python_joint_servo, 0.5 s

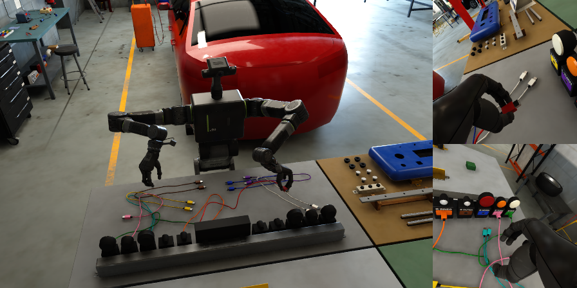R joints 124 75 -109 122 -113 87 -92, 441 -368 217, 9 10 -99, 77 -64 0, 44, tips 15 17 124, 24 76 125, 6 77 125, -10 40 66, -21 39 59. L joints 114 25 -122 87 -89 102 -17, 513 236 136, 16 4 -99, 26 -97 0, 12, tips 15 -32 124, 24 -60 125, 7 -59 125, -10 -42 56, -22 -42 51. Torso joints 301. Base. Camera 1668 -244 1191, -83 11 -55, 16 99 -3
right.servo_j([2.168, 1.305, -1.899, 2.126, -1.977, 1.511, -1.611])
right.gripper.move(0.044)
right.move_thumb(0.015, 0.017, 0.124)
right.move_index(0.024, 0.076, 0.125)
right.move_middle(0.006, 0.077, 0.125)
right.move_ring(-0.010, 0.040, 0.066)
right.move_little(-0.021, 0.039, 0.059)
left.servo_j([1.981, 0.430, -2.124, 1.526, -1.547, 1.779, -0.293])
left.gripper.move(0.012)
left.move_thumb(0.015, -0.032, 0.124)
left.move_index(0.024, -0.060, 0.125)
left.move_middle(0.007, -0.059, 0.125)
left.move_ring(-0.010, -0.042, 0.056)
left.move_little(-0.022, -0.042, 0.051)
torso.move(0.301)
base.move(0.000, 0.000, 0.000)

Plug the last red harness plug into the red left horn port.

right.servo_j([2.167, 1.306, -1.900, 2.127, -1.978, 1.510, -1.610])
right.move_thumb(0.015, 0.017, 0.125)
right.move_little(-0.021, 0.040, 0.059)
left.servo_j([1.927, 0.419, -2.160, 1.548, -1.686, 1.646, -0.473])
left.gripper.move(0.000)
left.move_thumb(0.018, -0.059, 0.114)
left.move_index(0.022, -0.048, 0.120)
left.move_middle(0.006, -0.046, 0.119)
left.move_little(-0.022, -0.042, 0.050)
torso.move(0.302)
